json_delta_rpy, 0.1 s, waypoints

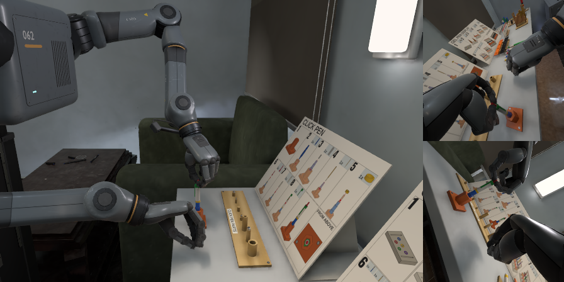R 468 -121 52, 56 -14 -82, 74 52 42, 0, tips 17 41 123, 24 52 124, 6 50 124, -13 51 121. L 475 29 119, 0 -1 -100, -70 71 0, 0, tips 17 -37 106, 24 -53 108, 6 -44 68, -13 -41 60. Base. Camera 503 -678 466, 0 95 -30, 100 1 3

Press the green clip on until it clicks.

{"right": {"position": {"x": 0.2, "y": 0.5, "z": -0.1}, "rotation": {"roll": 0.0, "pitch": 0.5, "yaw": 0.0}, "thumb": {"thumb_x": 0.5, "thumb_y": 2.6, "thumb_z": -0.9}, "index": {"index_x": 0.0, "index_y": -3.0, "index_z": -0.8}, "middle": {"middle_x": 0.0, "middle_y": -0.9, "middle_z": -0.2}, "ring": {"ring_x": -0.5, "ring_y": 0.7, "ring_z": 0.0}}, "left": {"position": {"x": -0.4, "y": 0.7, "z": -4.8}, "rotation": {"roll": 0.0, "pitch": 0.9, "yaw": 0.0}, "thumb": {"thumb_x": 1.7, "thumb_y": -5.7, "thumb_z": -2.5}, "index": {"index_x": 0.0, "index_y": 4.6, "index_z": -2.7}, "middle": {"middle_x": 0.0, "middle_y": 0.0, "middle_z": -1.1}, "ring": {"ring_x": 0.0, "ring_y": 0.0, "ring_z": -1.1}}}
